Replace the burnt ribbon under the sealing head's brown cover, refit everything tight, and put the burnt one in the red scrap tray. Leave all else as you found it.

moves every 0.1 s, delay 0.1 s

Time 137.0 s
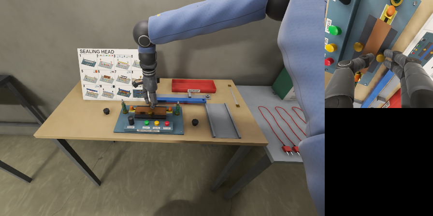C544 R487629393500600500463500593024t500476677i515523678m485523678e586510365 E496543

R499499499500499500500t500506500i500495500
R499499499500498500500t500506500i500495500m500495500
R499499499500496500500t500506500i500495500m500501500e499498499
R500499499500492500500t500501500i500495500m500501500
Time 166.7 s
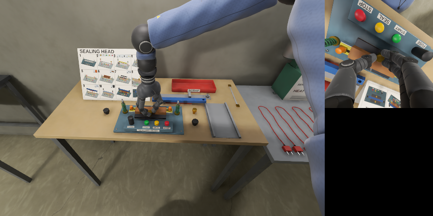C544 R486629378500600500412500453012t500483677i515515678m485519678e585500361 E496543

R497499499500451500500
R496499499500449500500e492487496
R496499498500449501500e492485494
R496499497500448501500
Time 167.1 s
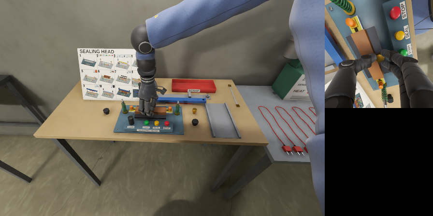C544 R486629378500600500465500406012t500482677i515515677m485518678e581494359 E496543

R496499497500448500500
R496499497500448500500e490490496
R496499496500449500500e490487494
R496499495500448501500e491487494
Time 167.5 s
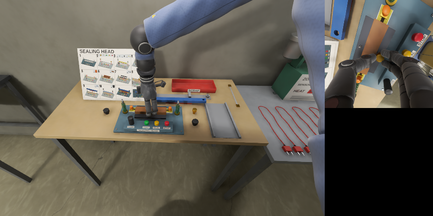C544 R486629378501600500538500408012t500482677i515515677m485518678e577488357 E496543

R496499495500448501500e491488494
R497499494500448500500e490488494
R498499494500448500500e489488494
R498500494499448500500e489488494
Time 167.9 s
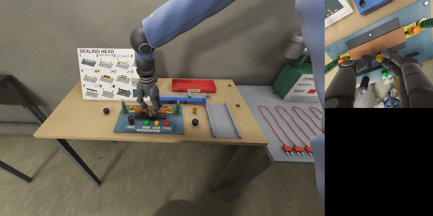C544 R485629378500600500591500459012t500482677i515515678m485518678e573481353 E496543

R499500494499448500500e490488493
R500500494500448500500e490489493
R500500494500449500500e489488493
R501500494499449500500e489488493
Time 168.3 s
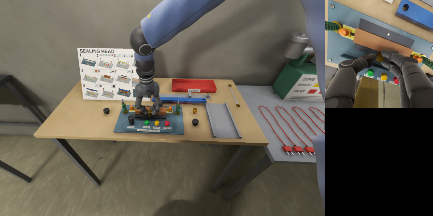C544 R485629378500600501595500533012t500483677i515515678m485518678e568475350 E496543

R501500494499448500500e489489493
R502500495499451500500e494494496
R502500496500458500500e504505503
R502500496500467500500e506507505
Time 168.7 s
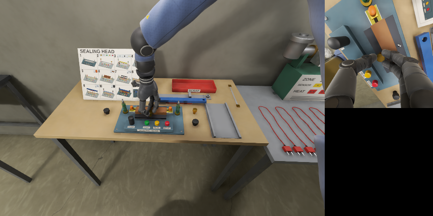C544 R485629377500600500548500588012t500484677i515516678m485519678e564470346 E496543

R502500497499478500500e502503502
R501500497499487500500
R501500497499494499500
hold
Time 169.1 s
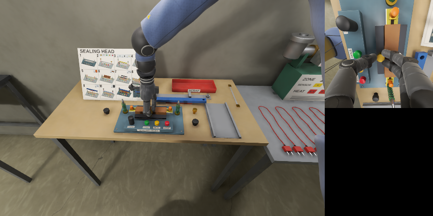C544 R485629377500600500514500599012t500484677i515516678m485519678e565470346 E496543

hold
R499499499500500500500
hold
hold
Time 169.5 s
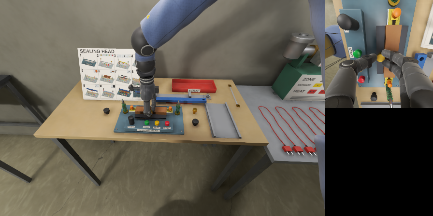C544 R485628377500600500512500599012t500484677i515516678m485519678e564470346 E496543

hold
R499499499500500500500
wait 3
R500500498500503500500t500510496i500494498m500491497
R501500497500506500500t500504498i500498499m500496499
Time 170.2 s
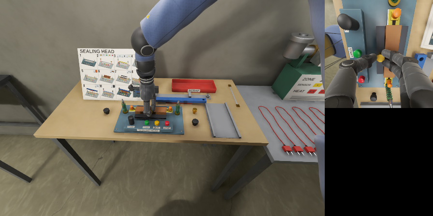C544 R485629377500600500511500599012t500484677i515516678m485519678e564470346 E496543

R501500497500513500500t500499500i500501500m500501500
R500500498499522500500t500498500i500502500m500502500
R500500498499534499500t500497500i500503500m500503500e520526517
R500500499500545499500t500496500i500504500m500503500
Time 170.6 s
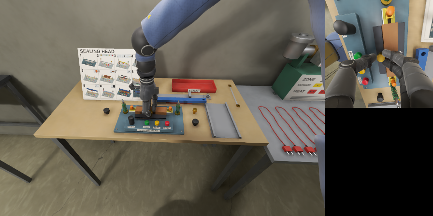C544 R485628377499600500529500596015t500482677i515518678m485522678e567472348 E496543

R500500499500551500500t500494500i500503500m500503500
R498499499500552500500t500496500i500502500m500501500
R498499500500552499500i500502500m500498500
R498499500500552499500i500501500e507516509
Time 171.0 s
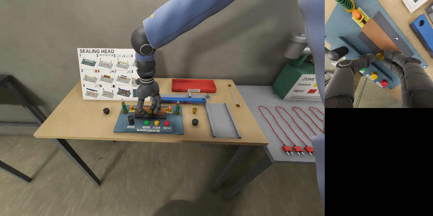C544 R485629377499600500584500555024t500477677i515523678m485525678e574481353 E496543

R498499501500551500500
R499499501500551500500i500499500
R500499501500550500500e508516507
R500499500500550499500
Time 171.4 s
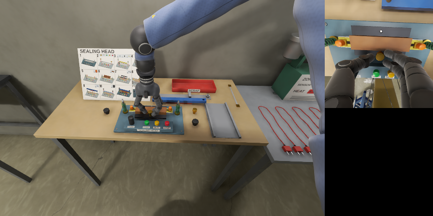C544 R485629377500600500599500483024t500476677i515523678m485522678e578488357 E496543

R499499500500550499500
R500499500500550500500e507516507
R500499500500550500500
R500499499500549500500
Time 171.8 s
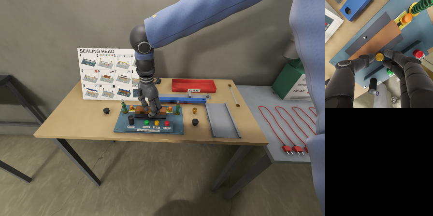C544 R485629378500600500562500422024t500476677i515523678m485522678e581494359 E496543

R500499499500550499500e506516506
R500499499500550499500
R500499499500550500500e506512504
R501499499500549500500e504504501
